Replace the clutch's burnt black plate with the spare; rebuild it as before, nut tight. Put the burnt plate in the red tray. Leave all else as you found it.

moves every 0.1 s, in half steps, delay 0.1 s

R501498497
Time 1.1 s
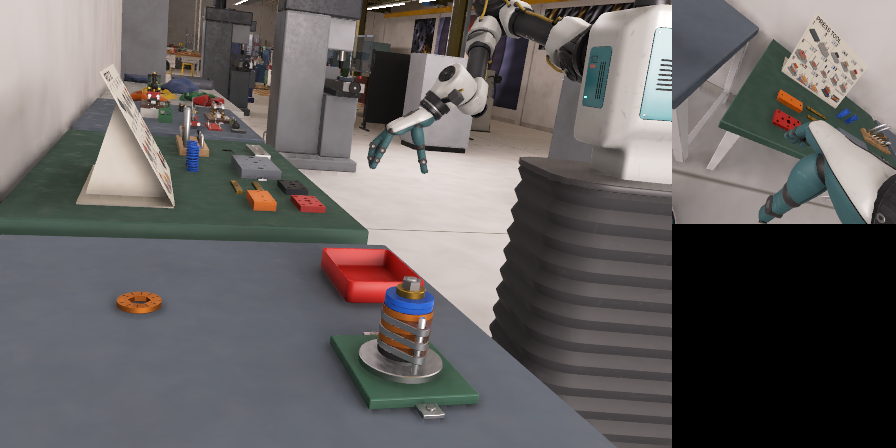C515 R551556604500600499400500497096t515488623i521606624m504606625r487607622l472604602e608461663

Rm500498500
Ri498500500m500481499r500489501l500498501
Ri496500500m500456485r500458494l502476507
Ri495500500m502444462r502436467l506446496
Rm502458456r503448447l507439468
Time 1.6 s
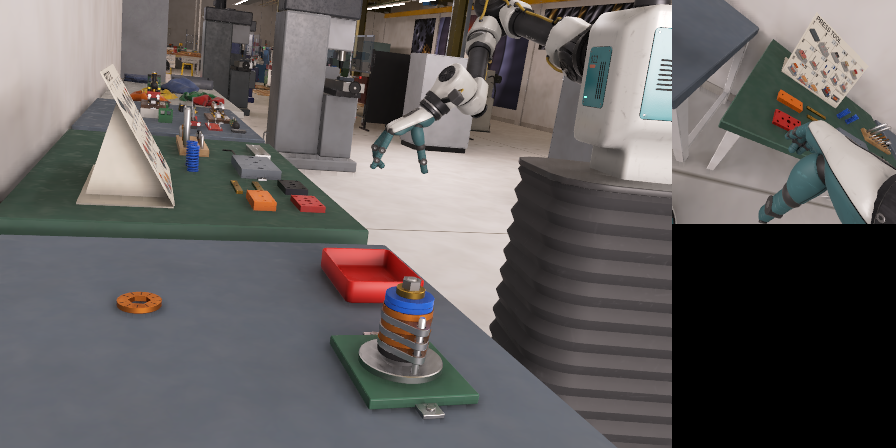C515 R551556604500600499400500497086t515488623i518605624m504573618r487578620l473590608e608461663

Ri498500500m502482468r502476456l504462454
Rl502488463
Rm500499494l500500483
Rm500500496r500501495l501500494
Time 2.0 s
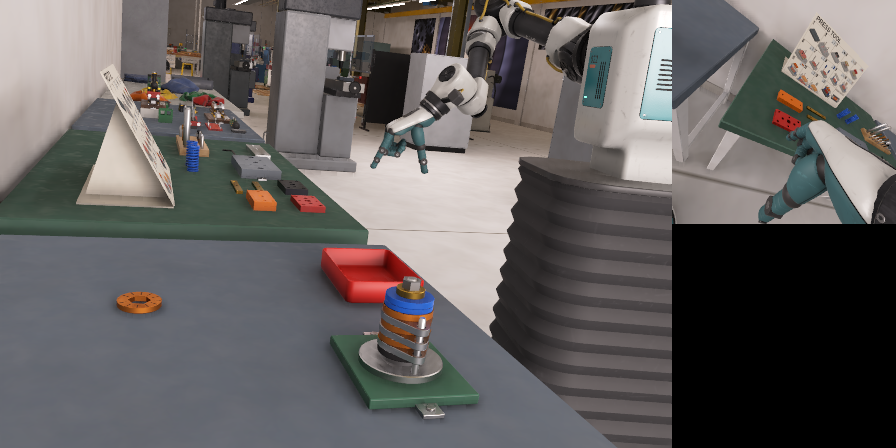C515 R551556604500600499400500497072t515488623i516605624m506544578r490540571l478539563e608461663

R501490497r500501496
R501476497m500500498e505482502
R501458497e504460498
R500444496e503442496
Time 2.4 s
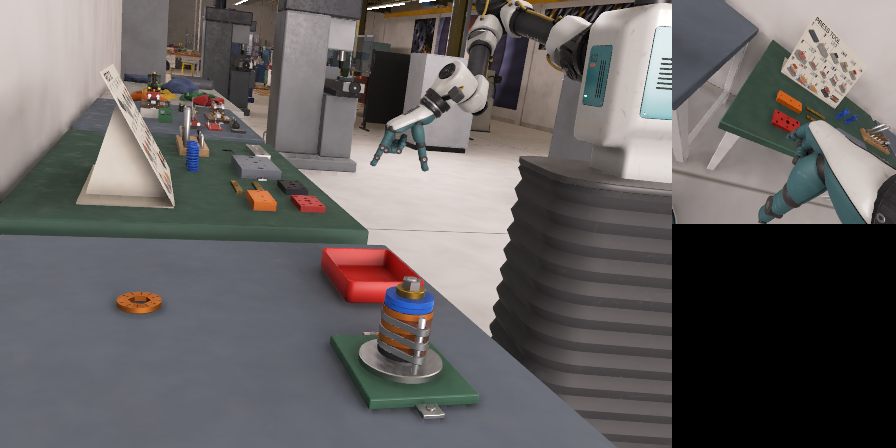C515 R551552604500600499400500497072t515488623i516605624m506544574r490540567l479539560e608458663

R501442497e509448500
R501448497e510454502
R501454497e505456502
R501458497e499456498
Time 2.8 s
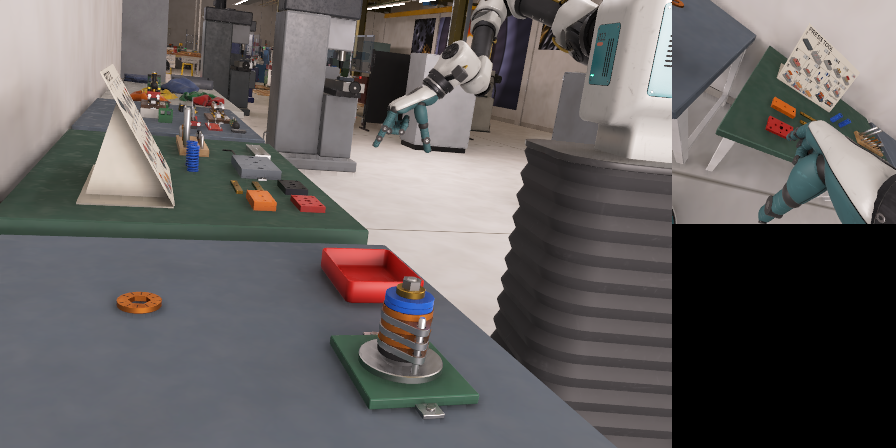C515 R551543604500600499400500497072t515488623i516605624m506544574r490540567l479539559e609449663

R501460497e496456497
R499470498e491460495
hold
hold
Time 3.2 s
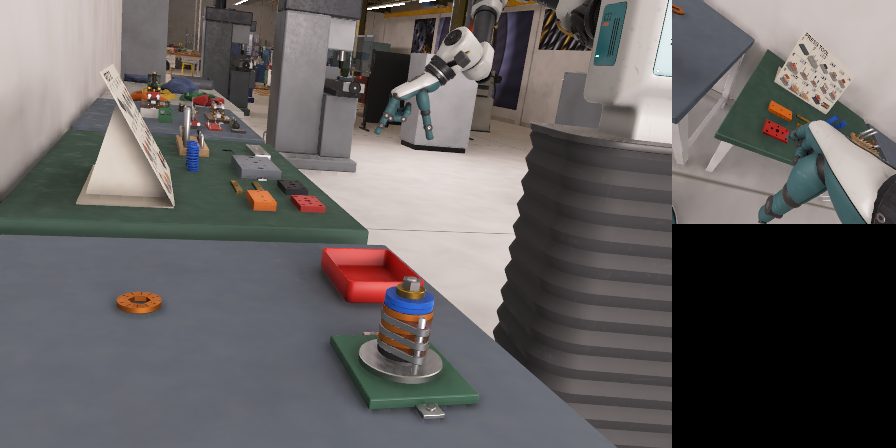C515 R551536604500600499400500497072t515488623i516605624m506544574r490540567l479539559e607438661

R501502497
hold
hold
hold
